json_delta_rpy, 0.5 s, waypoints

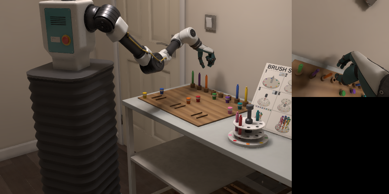R 583 -484 170, 7 -7 -99, 69 -71 10, 22, tips 15 28 124, 24 65 125, 6 66 125, -10 40 66, -21 39 60. Base. Camera -1445 -1032 691, 86 40 -32, 41 -91 -3

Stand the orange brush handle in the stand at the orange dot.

{"arm": {"position": {"x": -0.4, "y": 0.8, "z": -37.2}, "rotation": {"roll": 0.0, "pitch": -0.1, "yaw": 0.0}, "grip": 0.24, "thumb": {"thumb_x": 0.1, "thumb_y": -0.2, "thumb_z": 0.0}, "index": {"index_x": 0.0, "index_y": 0.2, "index_z": 0.0}, "middle": {"middle_x": 0.0, "middle_y": 0.2, "middle_z": 0.0}, "ring": {"ring_x": 0.0, "ring_y": 0.1, "ring_z": -0.1}, "little": {"little_x": 0.3, "little_y": -0.1, "little_z": 0.1}}, "base": {"forward": -0.1, "left": 0.0, "turn_left": 0.0}}
